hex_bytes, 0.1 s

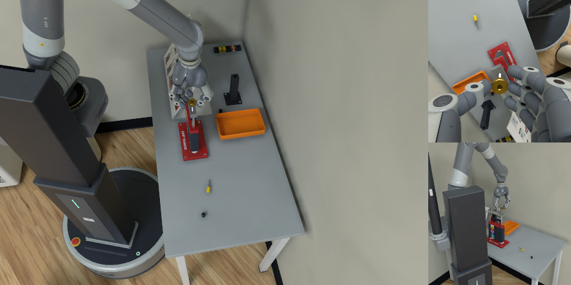R -53 889 757, 1 100 0, -94 1 34, 26, tips 0 -25 175, 30 21 177, 0 24 178, -30 20 177. Base. Camera 1981, 2 84 55, 100 -3 0

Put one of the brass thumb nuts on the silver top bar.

800800800800800800ECD800800800800800800800800800800800800800800800
